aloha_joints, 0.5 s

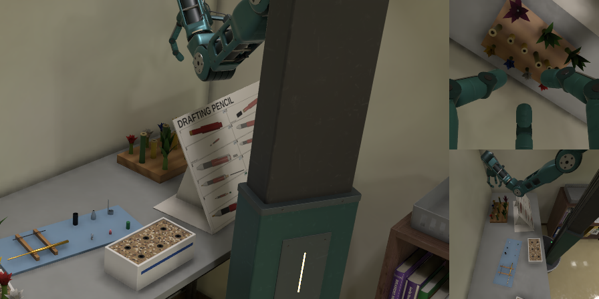R joints -3 39 94 -35 -106 -139, 575 -36 315, 0 0 -100, -56 83 0, 41, tips 0 -29 152, 25 14 152, -25 14 152. Torso joints 783. Base. Camera -1243 756 988, 80 -41 -43, -41 -91 10
[-0.049, 0.678, 1.638, -0.610, -1.851, -2.428, 0.28, 0.000, -0.029, 0.152, 0.025, 0.014, 0.152, -0.025, 0.014, 0.152, 0.783, 0.000, 0.000, 0.000]

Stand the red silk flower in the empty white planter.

[-0.144, 0.626, 1.588, -0.553, -1.729, -2.431, 0.28, 0.000, -0.029, 0.152, 0.025, 0.014, 0.152, -0.025, 0.014, 0.152, 0.783, 0.000, 0.000, 0.000]
